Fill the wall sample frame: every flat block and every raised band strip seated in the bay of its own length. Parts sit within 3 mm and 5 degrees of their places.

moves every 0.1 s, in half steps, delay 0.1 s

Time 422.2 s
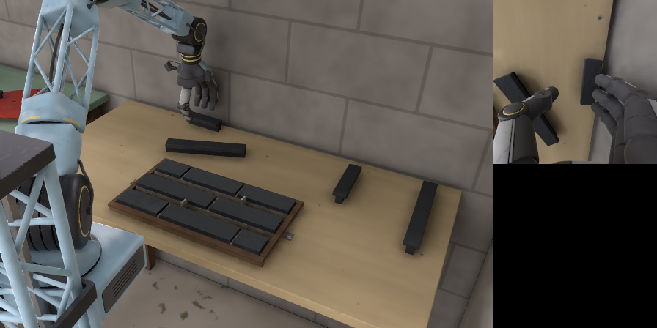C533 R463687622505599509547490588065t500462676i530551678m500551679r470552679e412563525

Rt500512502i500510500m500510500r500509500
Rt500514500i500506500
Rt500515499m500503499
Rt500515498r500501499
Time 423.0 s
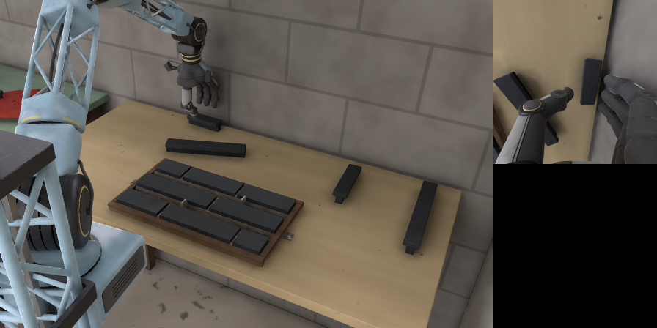C533 R463687622505599509547490588050t500487676i530560678m500560678r470560678e412563525

R500502496500494500500t500484501i500477500m500477500r500477500
R496502492498488499500t500474500i500481500m500481500r500480500
R494500487498480499500t500473500i500489500m500489500r500489500
R493500485496474499500t500475499i500503500m500503500r500503500
R492500482497468497500t500480499i500508500m500508500r500509500
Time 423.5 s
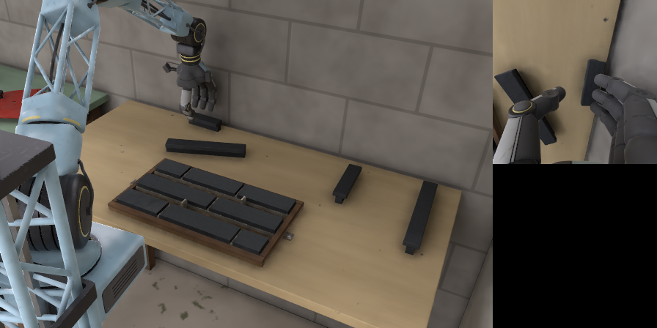C533 R462687620504600509538490592057t500463677i530544678m500543678r470543678e413562523

R492502482497464497500t500483499i500510499m500510500r500510500
R491500484497464497500t500485500i500511500m500511500r500511500e502486488
R494500483497464497500t500487500i500512500m500512500r500511500e503488491
R494500487499466497500t500487500i500512500m500512500r500512500e505490491
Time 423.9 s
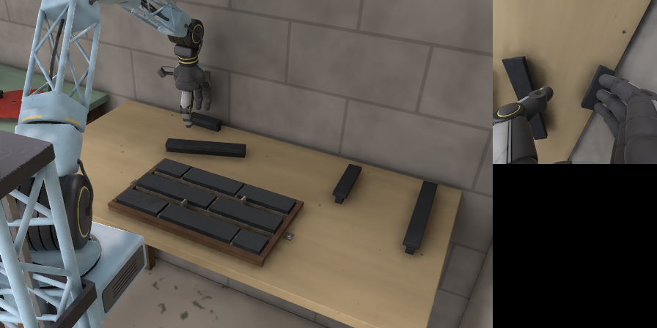C533 R460688616504600507514492599089t500443676i530555678m500555678r470555678e414559521

R495500490499466497500t500488500i500511500m500512500r500512500
R498502493497466497500t500487500i500511500m500511500r500511500
R497502497497464497500t500488500i500511500m500511500r500511500
R500502500498464495500t500488500i500511500m500511500r500511500
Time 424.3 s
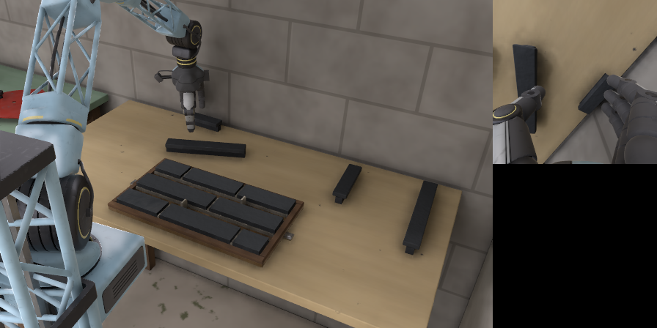C533 R459688614505600507489493599118t500429676i530570679m500570678r470570678e416557520

R502500501500464496500t500489500i500510500m500510500r500510500
R504500506500464496500
R507500509499466497500
R508502514499466497500
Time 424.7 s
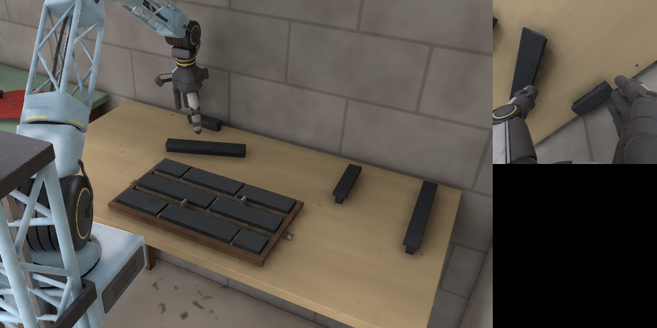C533 R460688615506600508464495593141t500417676i530581678m500581678r470581678e419557519

R508502518500464496500
R511500521501464496500
R511500523501466496500
R516502525501466496500
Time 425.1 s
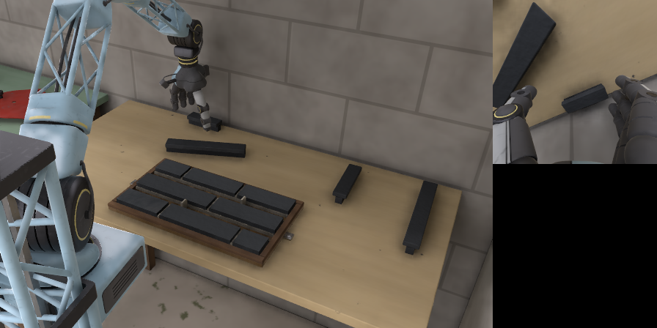C533 R462688619506599509442496581142t500416676i530582678m500582678r470582678e424559520

R515502529501464496500
R517502530501464496500
R517500530501466496500
R515500527501470496500
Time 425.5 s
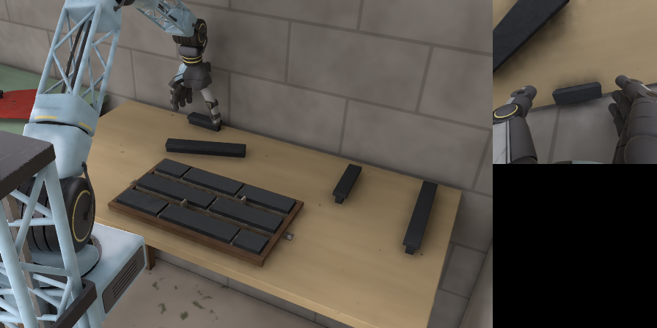C533 R465689625506599511423498564142t500416676i530582678m500582678r470582678e429562523

R514502526501474496500
R510500519503480499500
R508500514503486499500
Re499504504
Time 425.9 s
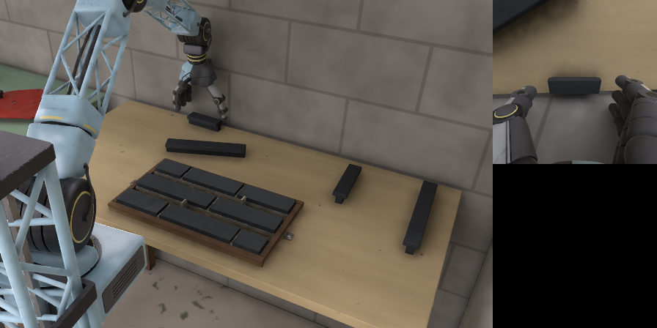C533 R467689629505599512413498550142t500416676i530582678m500582678r470582678e433565524

R500500504500496500500
hold
hold
hold
